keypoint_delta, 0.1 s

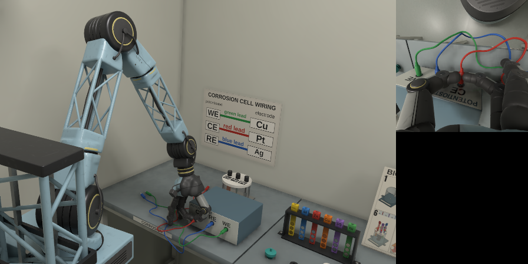R 25 746 1219, 21 96 -17, -77 27 57, 2, tips 0 -15 158, 30 94 177, 0 11 160, -30 94 176. Base. Camera 1597, 2 31 95, 100 -5 0

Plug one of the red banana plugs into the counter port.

R503500505496501503503499498t500520487i500500500m500470477r500500500 B500500500
